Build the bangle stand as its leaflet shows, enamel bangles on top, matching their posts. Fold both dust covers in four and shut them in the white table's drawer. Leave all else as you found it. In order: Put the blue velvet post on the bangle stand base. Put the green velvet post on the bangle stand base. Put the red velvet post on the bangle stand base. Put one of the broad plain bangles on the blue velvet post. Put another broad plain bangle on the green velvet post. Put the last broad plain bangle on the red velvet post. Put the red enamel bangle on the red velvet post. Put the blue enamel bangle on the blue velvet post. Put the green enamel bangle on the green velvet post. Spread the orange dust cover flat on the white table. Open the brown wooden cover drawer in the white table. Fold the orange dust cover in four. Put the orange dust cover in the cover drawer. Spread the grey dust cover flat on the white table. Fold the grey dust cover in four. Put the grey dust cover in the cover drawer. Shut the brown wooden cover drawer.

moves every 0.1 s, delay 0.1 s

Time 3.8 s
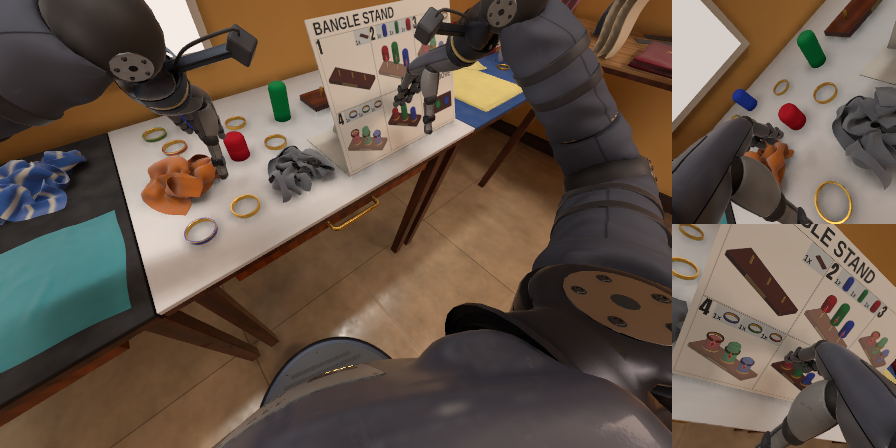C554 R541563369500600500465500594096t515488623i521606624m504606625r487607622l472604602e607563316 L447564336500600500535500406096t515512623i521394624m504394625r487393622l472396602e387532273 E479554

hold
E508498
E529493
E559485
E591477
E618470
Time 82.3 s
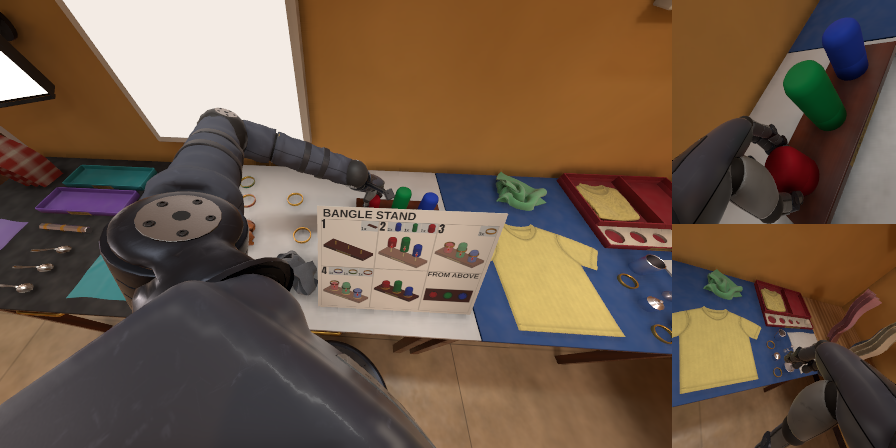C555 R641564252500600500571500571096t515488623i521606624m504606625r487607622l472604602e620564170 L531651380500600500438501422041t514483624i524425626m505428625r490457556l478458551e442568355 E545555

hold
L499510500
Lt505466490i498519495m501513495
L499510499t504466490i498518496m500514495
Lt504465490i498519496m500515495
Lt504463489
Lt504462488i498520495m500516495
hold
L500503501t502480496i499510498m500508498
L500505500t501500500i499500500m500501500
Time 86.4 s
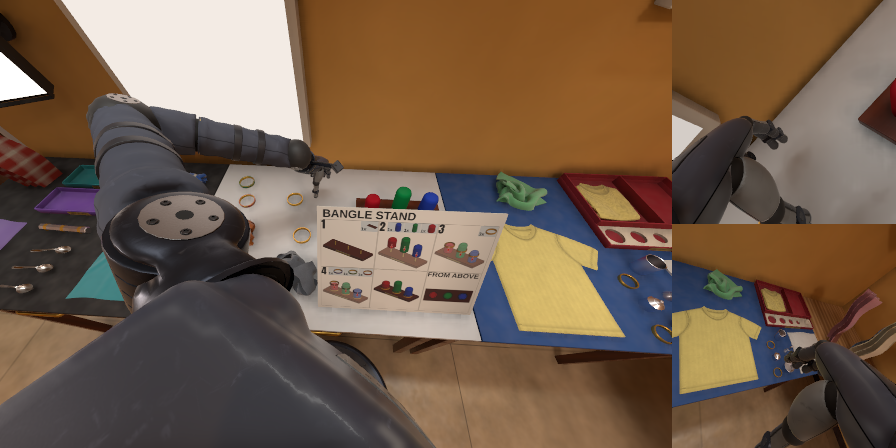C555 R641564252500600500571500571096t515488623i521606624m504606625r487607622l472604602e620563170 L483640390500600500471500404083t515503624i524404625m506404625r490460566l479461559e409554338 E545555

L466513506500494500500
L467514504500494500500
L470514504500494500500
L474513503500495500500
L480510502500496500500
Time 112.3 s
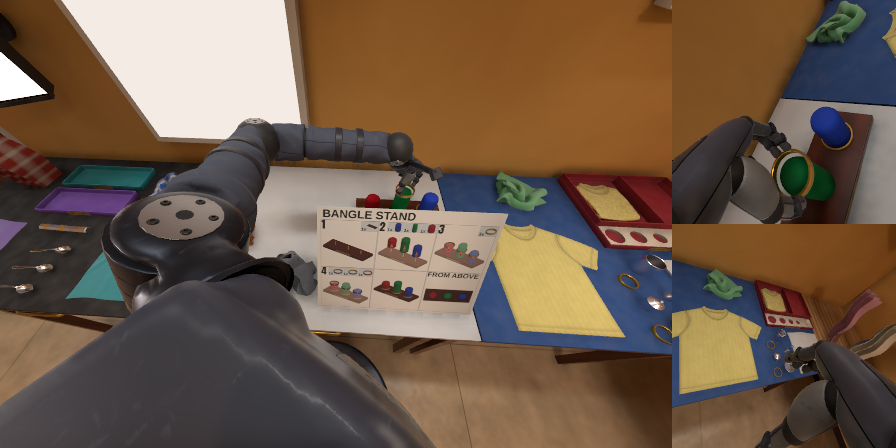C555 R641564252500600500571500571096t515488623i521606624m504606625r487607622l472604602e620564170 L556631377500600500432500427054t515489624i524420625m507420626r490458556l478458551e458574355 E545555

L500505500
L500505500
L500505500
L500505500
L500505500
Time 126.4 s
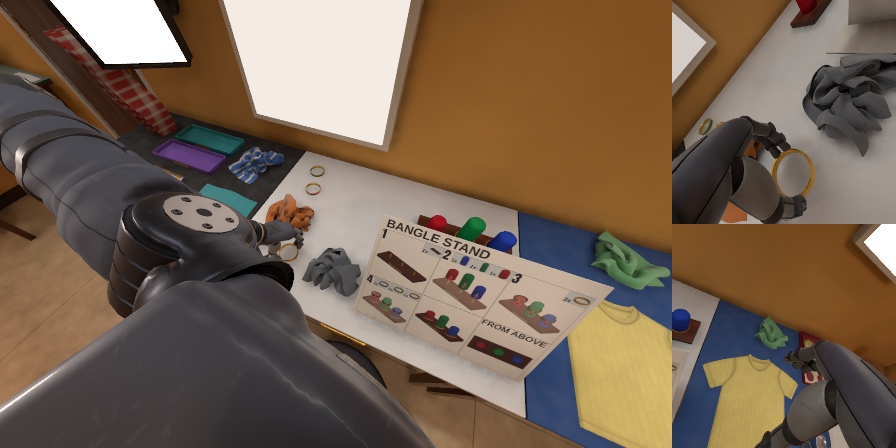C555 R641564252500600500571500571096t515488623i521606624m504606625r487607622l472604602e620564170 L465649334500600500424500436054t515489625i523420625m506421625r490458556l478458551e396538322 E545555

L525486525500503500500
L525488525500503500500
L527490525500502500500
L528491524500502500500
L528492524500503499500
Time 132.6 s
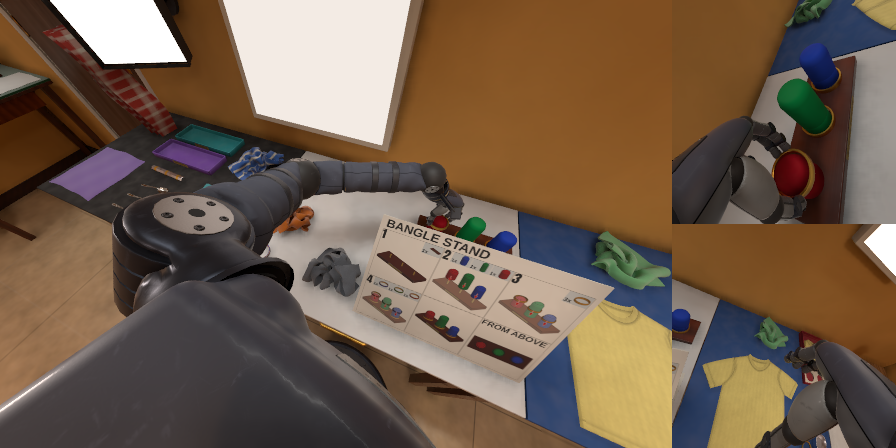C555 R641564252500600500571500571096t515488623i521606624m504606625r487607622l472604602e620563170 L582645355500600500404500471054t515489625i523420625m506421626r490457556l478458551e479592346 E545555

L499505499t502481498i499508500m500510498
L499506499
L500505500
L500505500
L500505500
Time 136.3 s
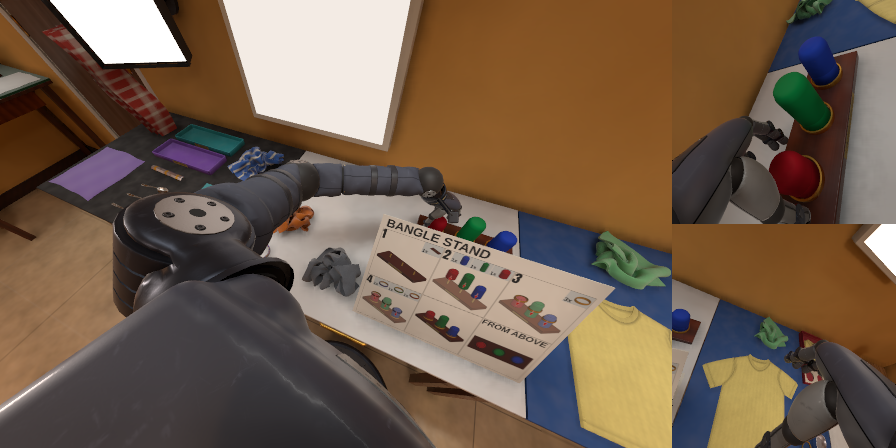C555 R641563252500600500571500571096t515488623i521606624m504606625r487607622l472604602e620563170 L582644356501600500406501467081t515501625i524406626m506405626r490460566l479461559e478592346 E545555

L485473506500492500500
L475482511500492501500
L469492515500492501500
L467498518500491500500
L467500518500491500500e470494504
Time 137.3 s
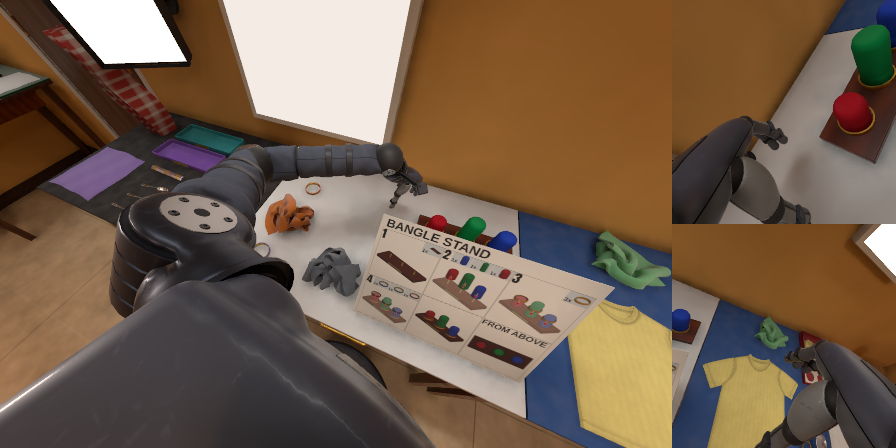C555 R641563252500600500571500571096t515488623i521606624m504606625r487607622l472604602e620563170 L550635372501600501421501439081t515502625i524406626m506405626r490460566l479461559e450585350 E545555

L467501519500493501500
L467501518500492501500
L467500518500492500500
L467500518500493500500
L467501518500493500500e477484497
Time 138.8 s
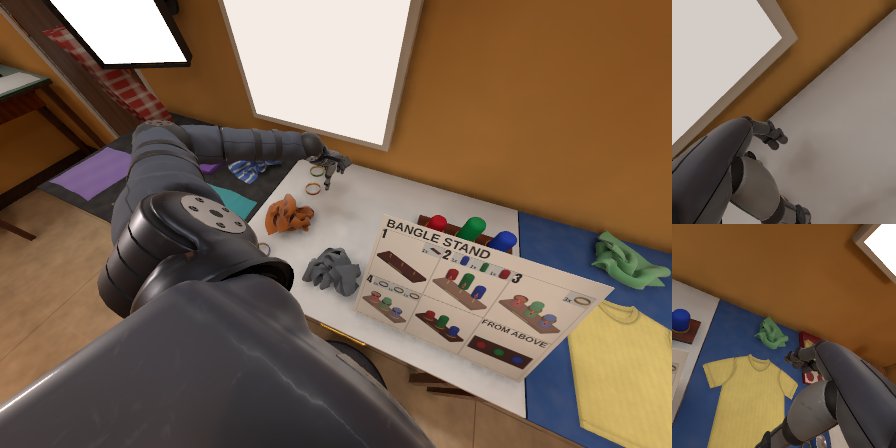C555 R641563252500600500571500571096t515488623i521606624m504606625r487607622l472604602e620563170 L494643401500600501455501411081t515502625i524406626m506405626r490460566l479461559e417567342 E545555

L468511515500493500500
L470511514500493500500
L474510511500494500500
L480507508500495501500
L487504506
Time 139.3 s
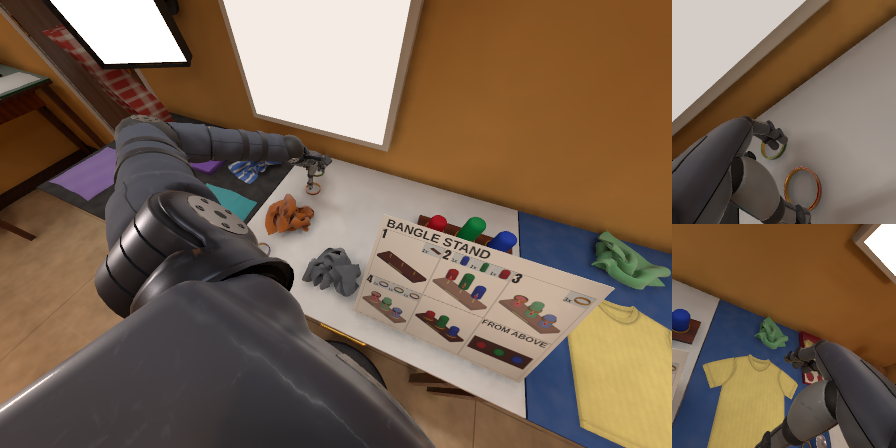C555 R641563252500600500571500571096t515488623i521606624m504606625r487607622l472604602e620563170 L479648408500600500467500406081t515502625i524406626m506405626r490460566l479461559e413564341 E545555

L494502503500498500500
hold
L500500500
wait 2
L500503499
L500505498
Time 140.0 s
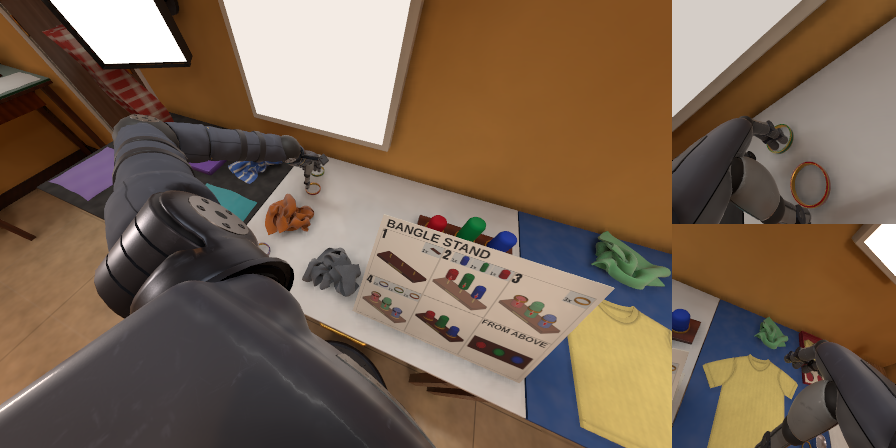C555 R641563252500600500571500571096t515488623i521606624m504606625r487607622l472604602e620563170 L477649409500600500468500405081t515502625i524406626m506405626r490460566l479461559e413564341 E545555

L500508498
L500510498
L499511498
L498510498
L499510498
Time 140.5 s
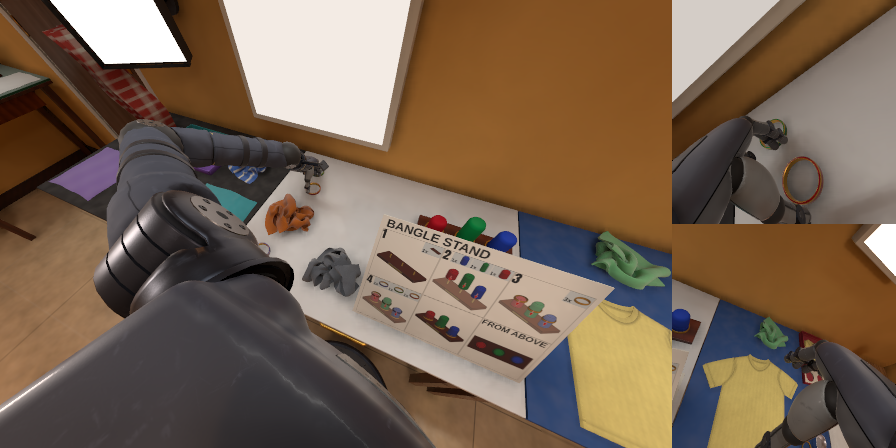C555 R641563252500600500571500571096t515488623i521606624m504606625r487607622l472604602e620563170 L477655408500600500468500405081t515502625i524406626m506405626r490460566l479461559e414567341 E545555

L500511498
L500510498
L499509499
L499507500
L500504500
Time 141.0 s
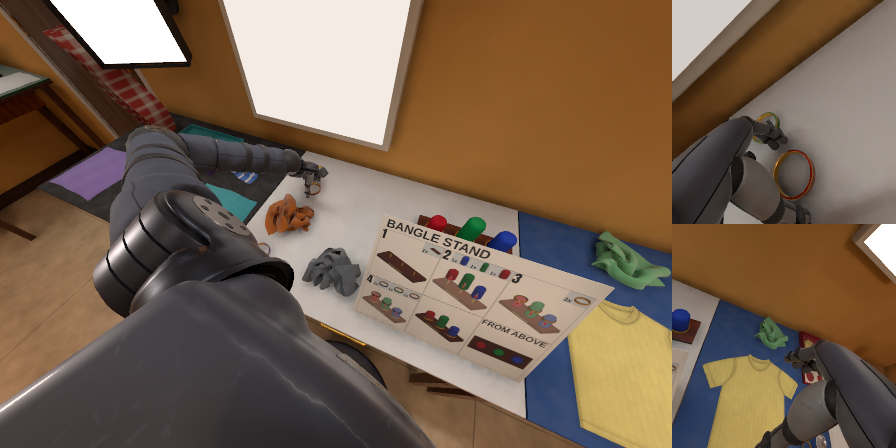C555 R641563252500600500571500571096t515488623i521606624m504606625r487607622l472604602e620563170 L477660407500600500468500405081t515502625i524406626m506405626r490460566l479461559e415570341 E545555

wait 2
L500500500
hold
Lt500497500i500503500m500503500
Lt500489500i500510500m500511500
Lt500489500i500510500
Lt500490500i500510500m500512500
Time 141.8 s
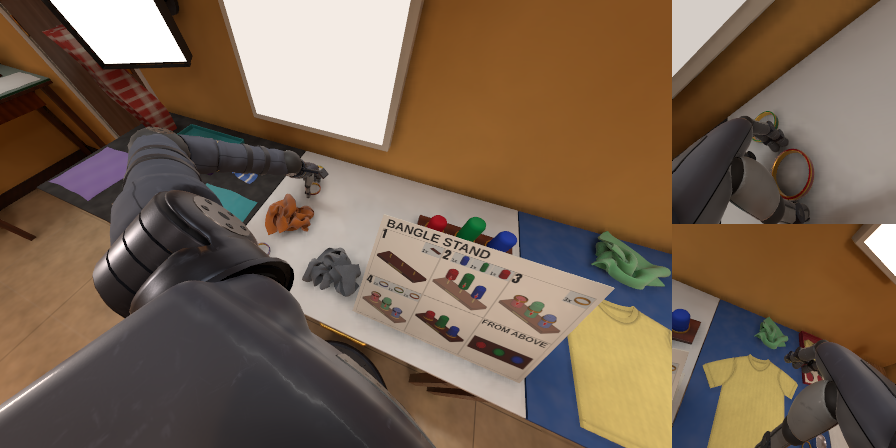C555 R641563252500600500571500571096t515488623i521606624m504606625r487607622l472604602e620563170 L477660407500600500468500405064t515493625i524414626m506414626r490460566l479461559e415570341 E545555

Lt500490500i500510500m500511500
Lt500491500i500505500m500506500
Lt500499499i500500499m500501499
Lt501491499i500502499m500504498r500500498l500499499
Lt501485498i499506499m500507498r500500497l501500497
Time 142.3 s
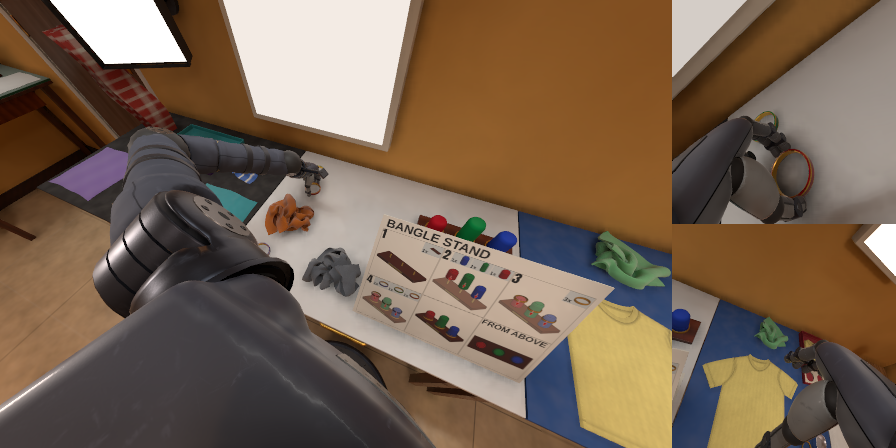C555 R641563252500600500571500571096t515488623i521606624m504606625r487607622l472604602e620563170 L477660407500600500468500405056t515490624i524418625m507419625r490460566l479461559e415570341 E545555

Lt501483499i499507500m500508499l501499497
Lt501481498i499510499m500511498r500500497
Lr500500497l501500498
Ll500500498
Lr500500497l500500498
hold
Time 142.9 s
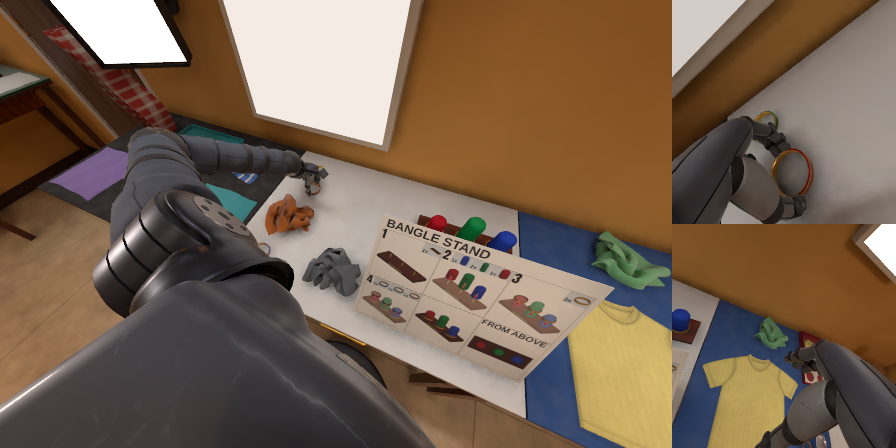C555 R641563252500600500571500571096t515488623i521606624m504606625r487607622l472604602e620563170 L477660407500600500468500405054t515489624i524420625m507419625r490460560l479460554e415570341 E545555

Lr500499497l500499498
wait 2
L500491500500502500500r500499498l500499498
L501481499500505501500
L505474497500509501500
L510472495500511500500t500482498r499498499
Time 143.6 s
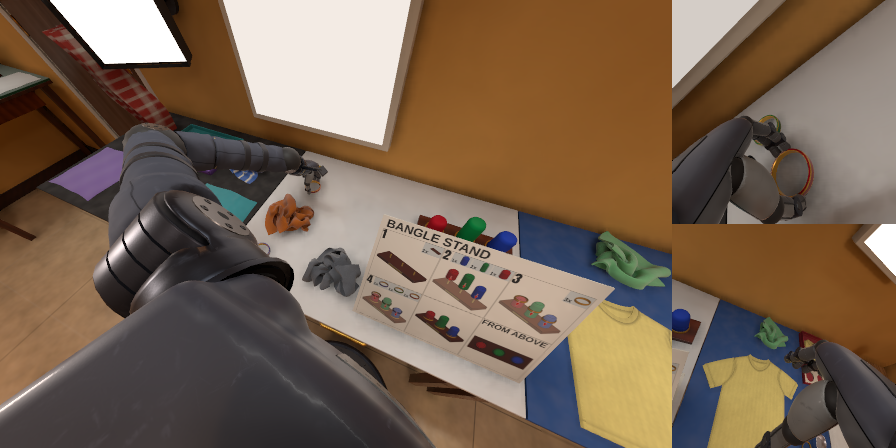C555 R641563252500600500571500571096t515488623i521606624m504606625r487607622l472604602e620563170 L477655407499600500463500407054t515489624i524420625m507419625r490458556l478459551e413565340 E545555

L519476491500511500500
L527483487500510500500
L531487485500509500500
L532489484500508499500
L533491484499508499500
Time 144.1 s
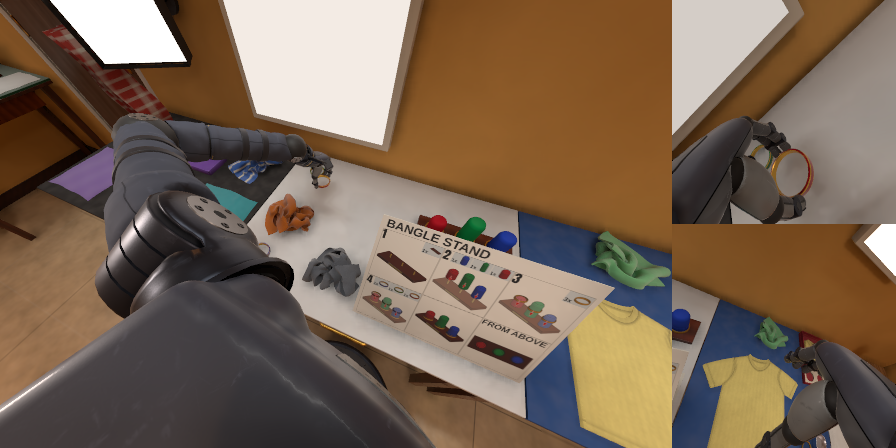C555 R641563252500600500571500571096t515488623i521606624m504606625r487607622l472604602e620563170 L490644400499600501446501416054t515489624i524420625m507419625r490457556l478459551e414565341 E545555

L532492484499508500500
L532492485500508500500e513508507
L532493484500509500500
L533493484500510500500
L533493484500509500500
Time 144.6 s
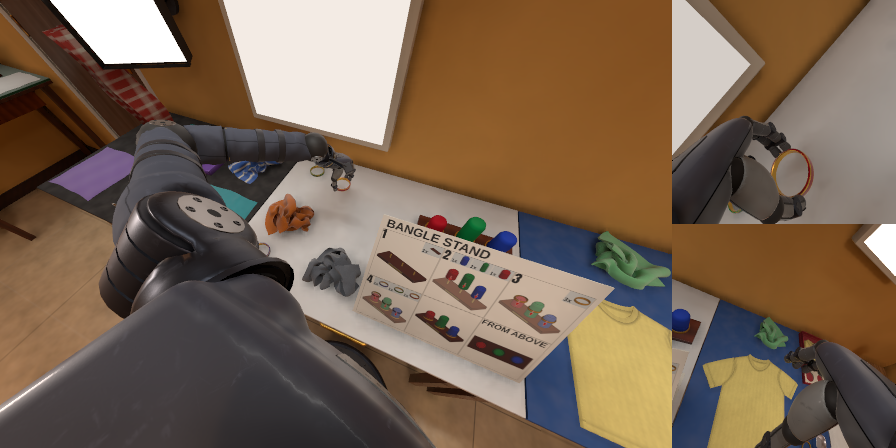C555 R641563252500600500571500571096t515488623i521606624m504606625r487607622l472604602e620563170 L508640391500600500433500426054t515489624i524420625m507420625r490457556l478459551e421570344 E545555

L532493484500509500500
L532493484500510500500
L533493484500510500500
L533494484500509500500
L532495485500509499500
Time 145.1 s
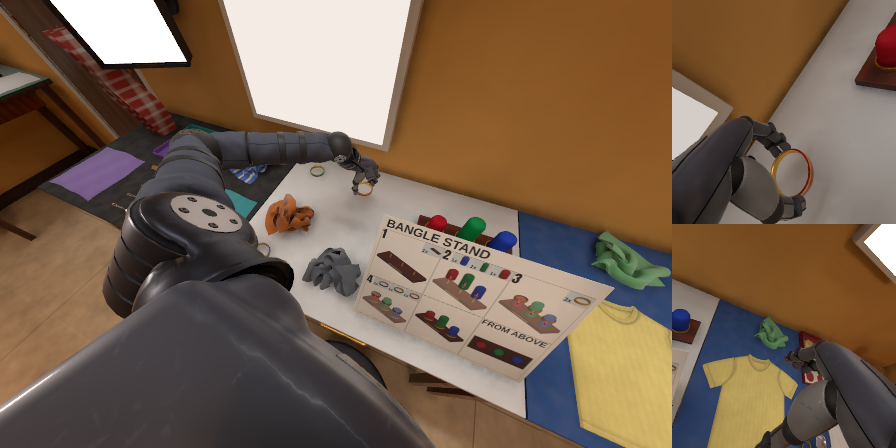C555 R641563252500600500571500571096t515488623i521606624m504606625r487607622l472604602e620563170 L527636382500600501420500440054t515489624i524420625m507419625r490457556l478459551e432577348 E545555

L532495485500510499500
L532495484500510500500
L533496483500509500500e526506506
L533496484500509500500
L533496484500509500500
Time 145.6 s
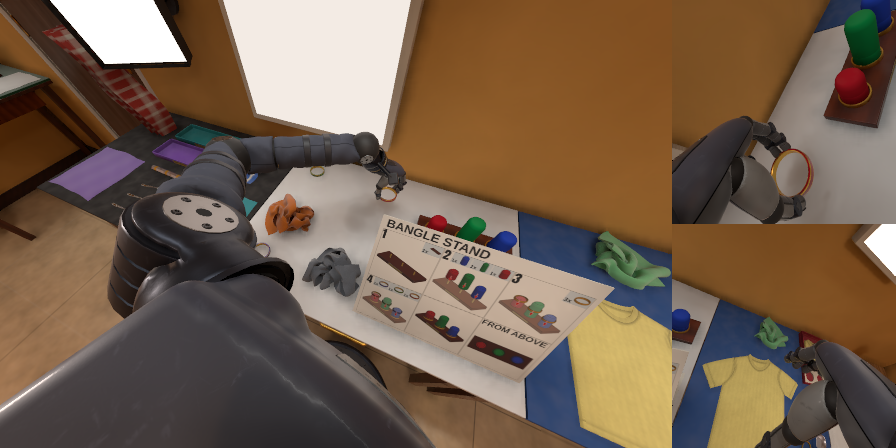C555 R641563252500600500571500571096t515488623i521606624m504606625r487607622l472604602e620563170 L547634373500600500410500457054t515489624i524420625m507420625r490457556l478459551e446581351 E545555

L533497483500510500500
L532498483500509500500
L532499484500507499500
L533501484500505499500t502482498m499511498
L533502484
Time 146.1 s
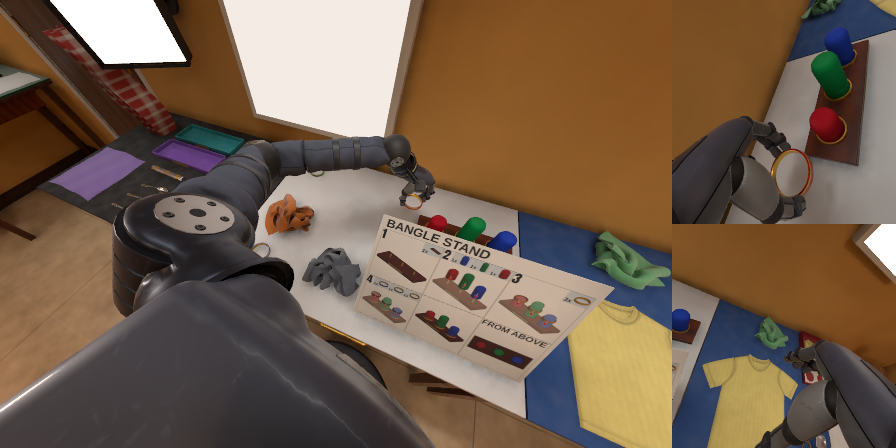C555 R641563252500600500571500571096t515488623i521606624m504606625r487607622l472604602e620563170 L566633364500600500404500471054t515489624i524420625m507420625r490457556l478459551e462585351 E545555

L532504483500501500500
L529505484
L525505487
L519505490
L512503493
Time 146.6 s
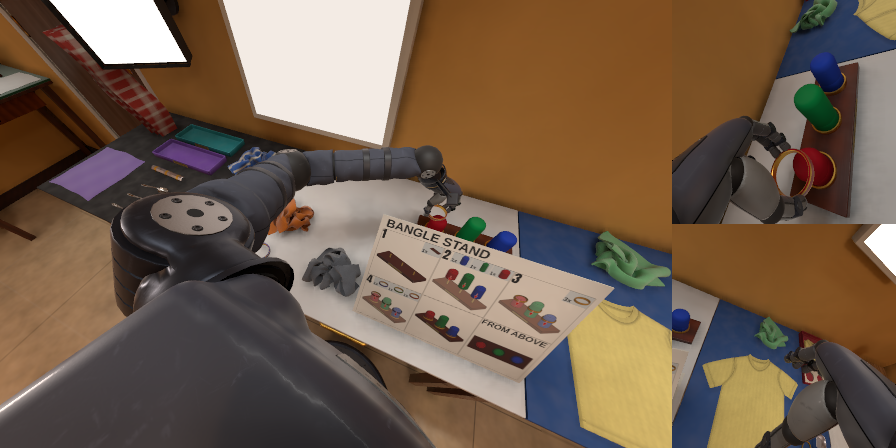C555 R641563252500600500571500571096t515488623i521606624m504606625r487607622l472604602e620563170 L580635356500600500404500472054t516489624i524420625m506420625r490457556l478459551e477589348 E545555

L506501497
Lt499482498m500510498
hold
hold
hold
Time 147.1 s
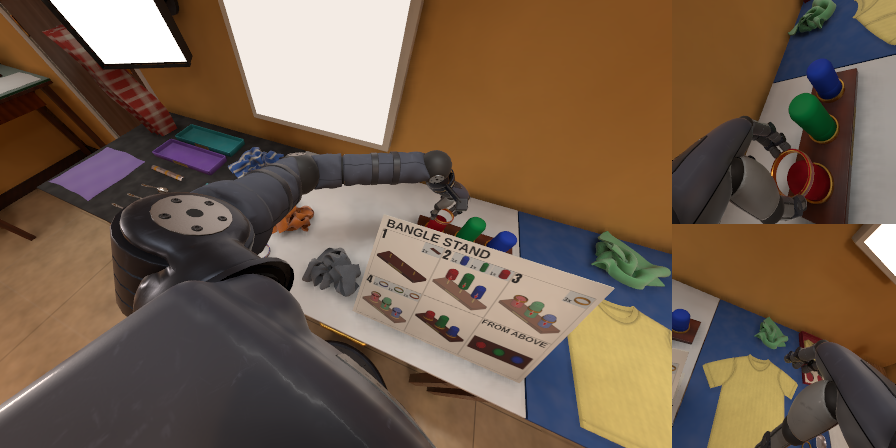C555 R641563252500600500571500571096t515488623i521606624m504606625r487607622l472604602e620563170 L582636355500600500404500472054t515489624i524420625m506420625r490457556l478459551e478589348 E545555

hold
L500502500
L500505500
L500506500
L500505500
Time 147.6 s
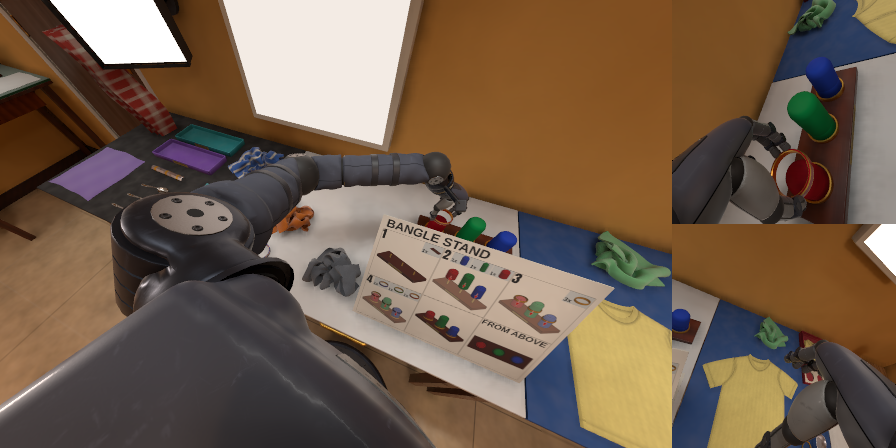C555 R641563252500600500571500571096t515488623i521606624m504606625r487607622l472604602e620563170 L582638355500600500404500472054t515489624i524420625m506420625r490457556l478459551e478590347 E545555

L500505500e501498501
L500505500500499500500
L500505501
L500506500
L499505500
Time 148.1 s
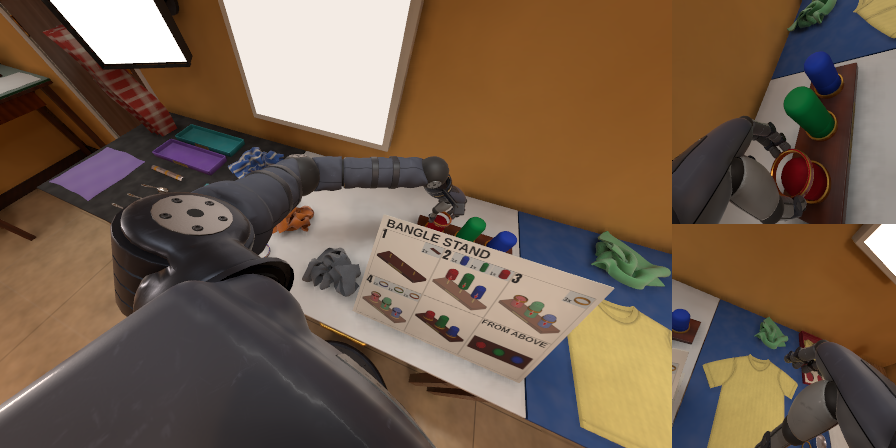C555 R641563252500600500571500571096t515488623i521606624m504606625r487607622l472604602e620563170 L582641355500600500404500471054t515489624i524420625m506420625r490457556l478459551e479590347 E545555

L499505500
L500505500
L500505499
L500505500
L500506500
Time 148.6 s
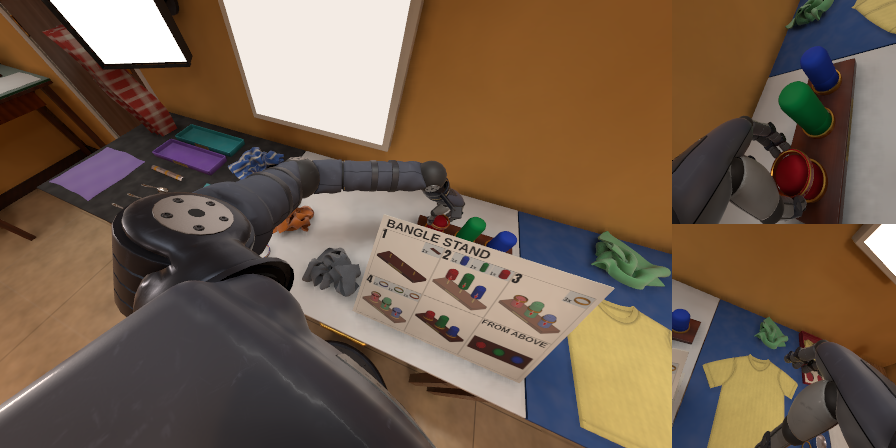C555 R641563252500600500571500571096t515488623i521606624m504606625r487607622l472604602e620563170 L582644355500600500404500471054t515489624i524420625m506420625r490457556l478459551e479591346 E545555

L500506500
L500505500
L500505500
L500505499
L500505499
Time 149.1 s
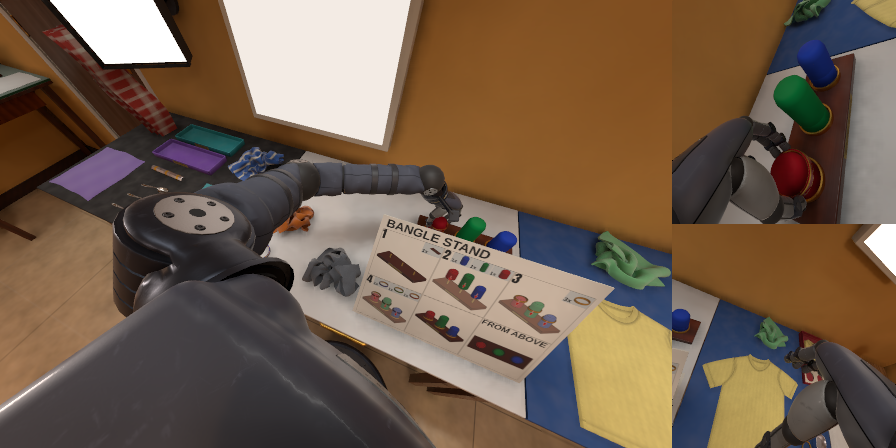C555 R641563252500600500571500571096t515488623i521606624m504606625r487607622l472604602e620563170 L582647355500600500404500471054t515489624i524420625m506420625r490457556l478459551e479593345 E545555

L500505500
L500505500
L500505500
L499506500
L499506500
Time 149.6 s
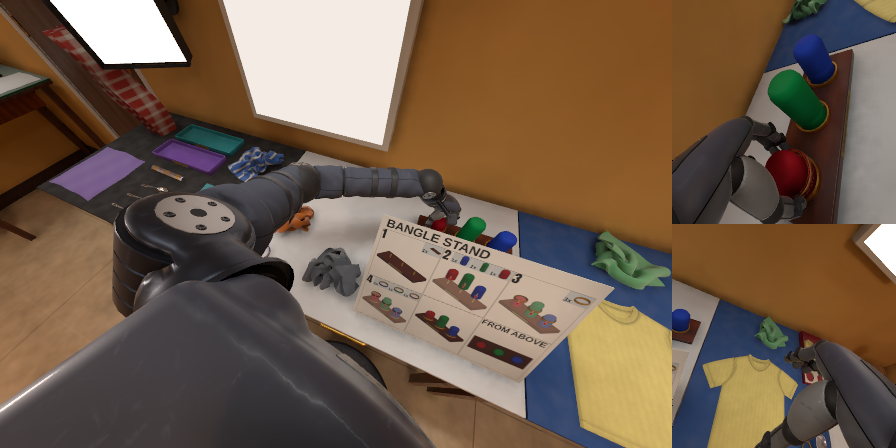C555 R641563252500600500571500571096t515488623i521606624m504606625r487607622l472604602e620563170 L582650355500600500404500471054t515489624i524420625m506420625r490457556l478459551e479594345 E545555

L500505500
L500504500
L500503500
hold
hold
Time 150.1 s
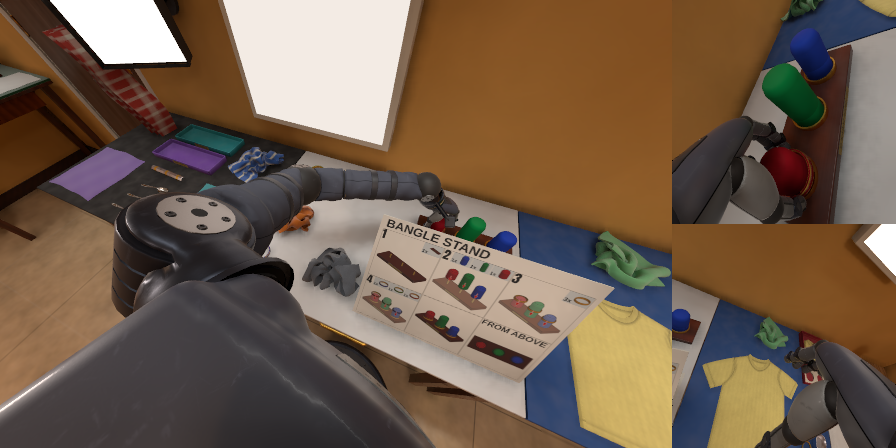C555 R641563252500600500571500571096t515488623i521606624m504606625r487607622l472604602e620563170 L582652355500600500404500471055t515490624i524420625m506420625r490457556l478459551e479595344 E545555

hold
Lt500491499i500504500m500505499
Lt499500500i500501500m500501500
Lt500501500i500498500m500498500
Lt500502500i500497500m500497500
Lt500503500i500496500m500496500
Lt500507500i500493500m500492500r500501502l500501501
Lt500505500r501504503l501503503
Lt501502500r500501505l501502505
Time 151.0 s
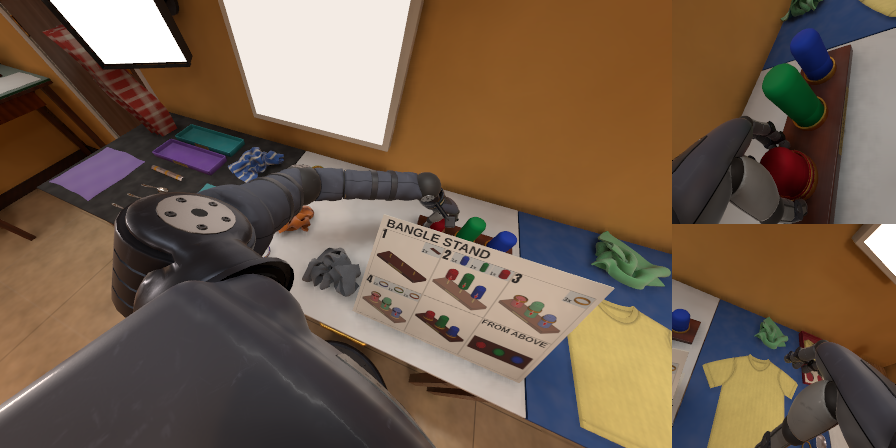C555 R641563252500600500571500571096t515488623i521606624m504606625r487607622l472604602e620563170 L582652355500600500404500471070t514496624i524412625m506411626r490458557l478460552e479595344 E545555

Li500498500m500499500r500501503
Lr500499505
Lr500501505l500499503
L500498500
L500497500r500500502l500500502
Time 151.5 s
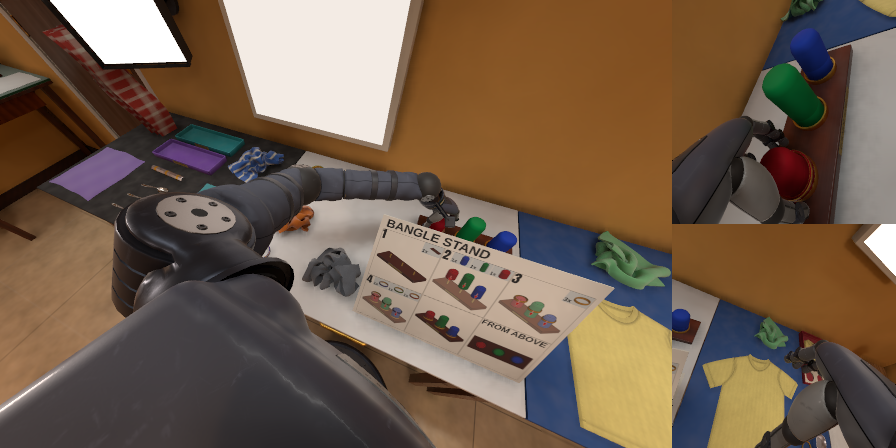C555 R641563252500600500571500571096t515488623i521606624m504606625r487607622l472604602e620563170 L582652355500600500404500471071t515496624i524410625m506410626r490460564l478460557e479595344 E545555

L500497500r500500501l500500501
L499498500
Ll501500501
hold
hold
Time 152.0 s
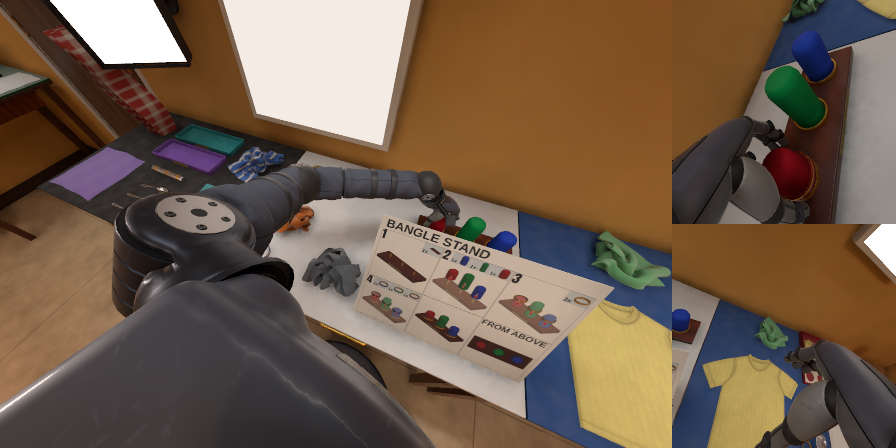C555 R641563252500600500571500571096t515488623i521606624m504606625r487607622l472604602e620563170 L582651355500600500404500471071t515496624i524410625m506410626r490460566l479460559e479594345 E545555

L500491500t500505500i500495500m500495500
L500480500500498501500
L498470501500497501500
L494466502500497500500
L483473507500496500500
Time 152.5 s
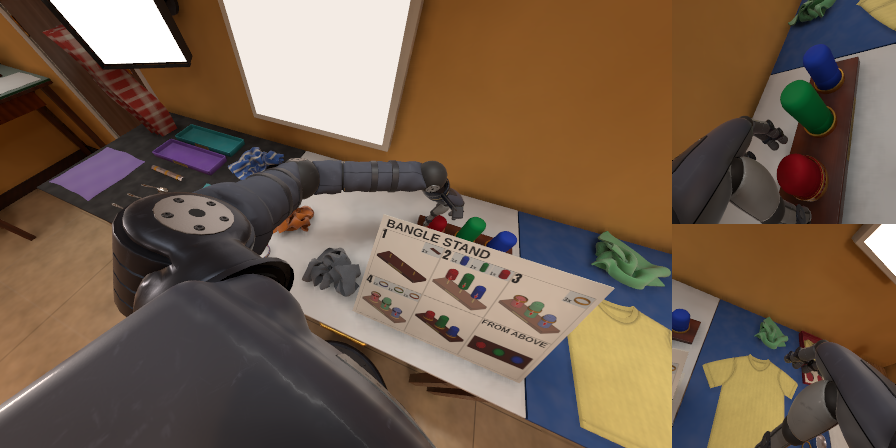C555 R641564252500600500571500571096t515488623i521606624m504606625r487607622l472604602e620563170 L581639356500600500405500468080t515501624i524406625m506405626r490460566l479460559e477590347 E545555

L473484511500496500500
L467492514500496500500e468491508
L464498514500496500500
L463501514500496500500
L463502513500496501500
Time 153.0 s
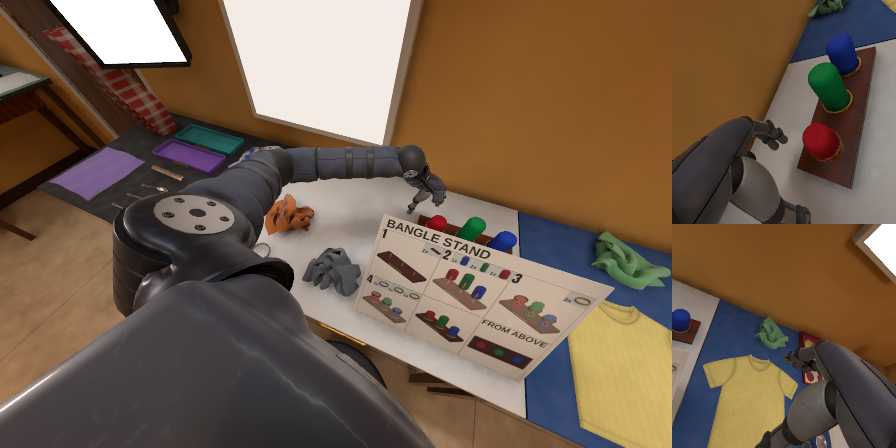C555 R641563252500600500571500571096t515488623i521606624m504606625r487607622l472604602e620563170 L561635364500600501409500459081t515501624i524406625m506405626r490460566l479460559e460587350 E545555

L464501513500496501500
L464501513499497500500
L463501512499497500500
L462501511500496500500
L462501510500496500500
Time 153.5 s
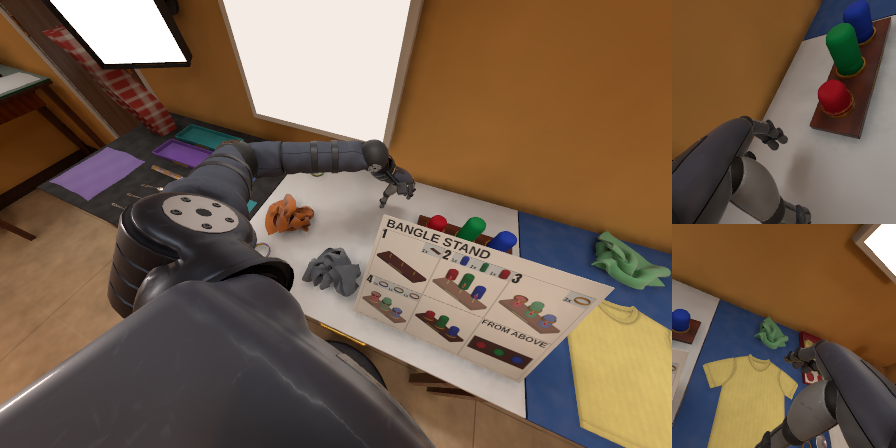C555 R641563252500600500571500571096t515488623i521606624m504606625r487607622l472604602e620563170 L540635370500600501412500453081t515501624i524406625m506405626r490460566l479460559e441581349 E545555

L462502509500497500500
L462501507500497501500
L462501506500496501500
L462501503499496500500
L461502500499496500500
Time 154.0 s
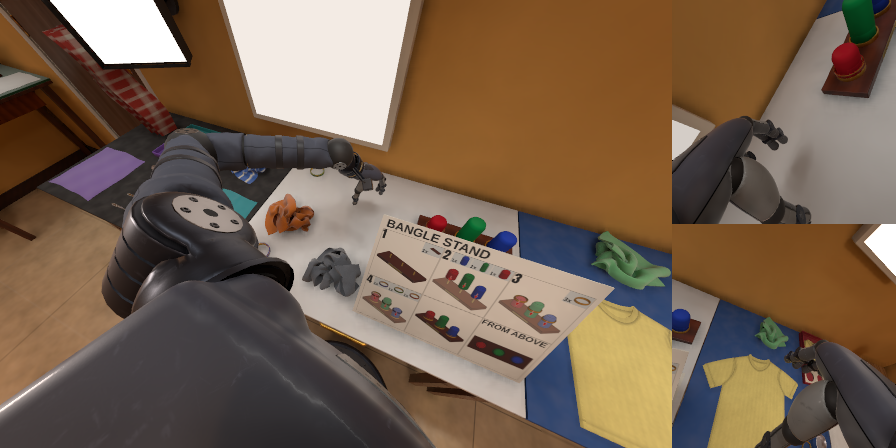C555 R641563252500600500571500571096t515488623i521606624m504606625r487607622l472604602e620563170 L521636373500600500415500448081t515501624i524406625m506405626r490460566l479460559e423572345 E545555

L461501498500495500500
L461501497500495500500
L461501495500496500500
L462502493500496500500
L462502492499496501500
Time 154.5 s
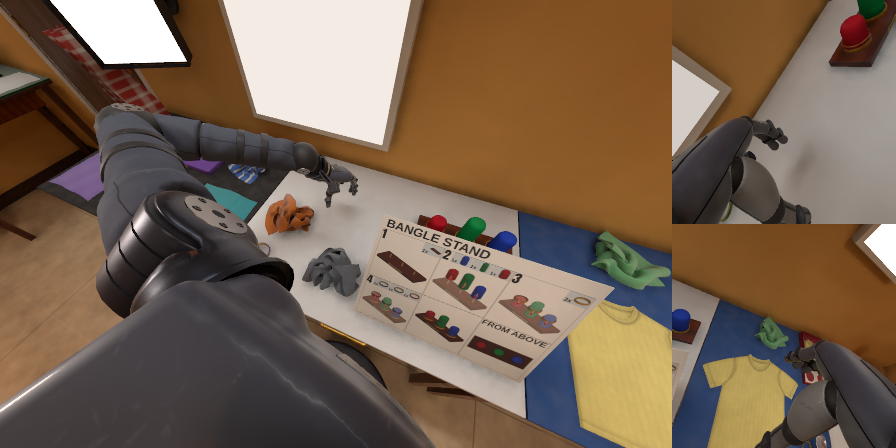C555 R641563252500600500571500571096t515488623i521606624m504606625r487607622l472604602e620563170 L499637371500600501420500440081t515501624i524406625m506405626r490460566l479460559e409555338 E545555

L462501491499496501500
L462501489500496500500
L463502488500496500500
L464502486499496500500
L465502485500496500500
